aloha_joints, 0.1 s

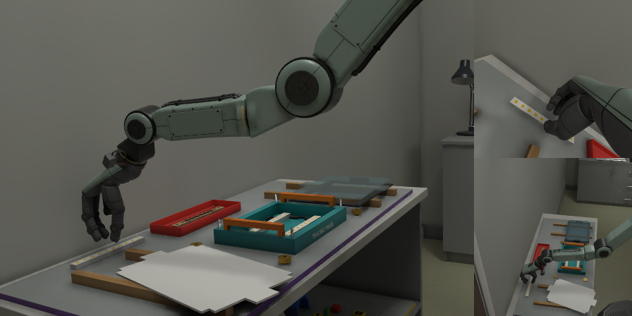R joints 11 35 51 -7 -50 12, 800 -133 61, 0 0 -100, 94 -35 0, 22, tips 19 36 149, 31 76 150, 8 77 149, -14 48 80. Torso joints 722. Base. Camera 270 879 370, 22 -96 -15, -97 -22 -6
[0.194, 0.618, 0.898, -0.118, -0.881, 0.217, 0.19, 0.019, 0.036, 0.149, 0.031, 0.076, 0.150, 0.008, 0.077, 0.149, -0.014, 0.048, 0.080, 0.722, 0.000, 0.000, 0.000]

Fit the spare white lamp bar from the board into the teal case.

[0.194, 0.625, 0.860, -0.121, -0.849, 0.222, 0.19, 0.019, 0.035, 0.149, 0.030, 0.076, 0.149, 0.008, 0.077, 0.149, -0.014, 0.048, 0.080, 0.722, 0.000, 0.000, 0.000]
